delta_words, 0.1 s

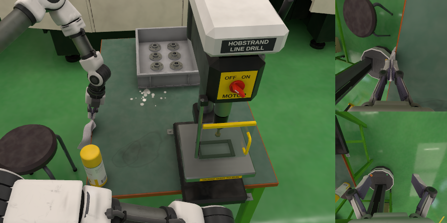R 71 684 188, 0 100 0, 9 0 -100, 96. L -315 938 878, -29 96 -3, 94 29 18, 2. Camera 1732, 0 72 69, 100 0 0

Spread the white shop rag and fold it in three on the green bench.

R right 0 tipaway 0 L right 55 down 3 away 10 tipright 7 close 2
